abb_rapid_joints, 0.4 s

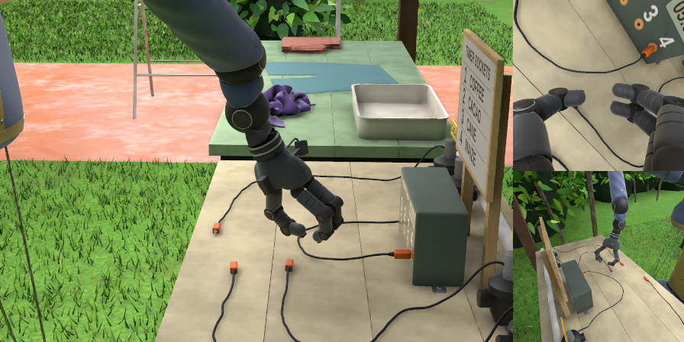R joints 107 15 -128 108 -42 -18 -154, 792 56 75, 41 19 -89, 83 -50 27, 37, tips 0 -30 159, 15 29 160, -15 29 160. Torso joints 747. Camera 1083 -1346 664, -26 91 -31, 96 27 -1
MoveAbsJ [107.1,15.1,-127.8,108.2,-42.3,-18.2,-153.9], vmax, fine, tool0;
g_MoveTo 36.9;
Set_thumb [0.0,-30.4,158.5];
Set_index [15.2,28.6,159.8];
Set_middle [-15.2,29.3,159.8];
Set_torso [747.5];

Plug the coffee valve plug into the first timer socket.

MoveAbsJ [107.7,8.2,-129.7,98.5,-49.3,8.4,-169.9], vmax, fine, tool0;
Set_thumb [0.0,-30.9,158.5];
Set_index [15.2,28.7,159.7];
Set_middle [-15.2,28.9,159.7];
Set_torso [746.4];
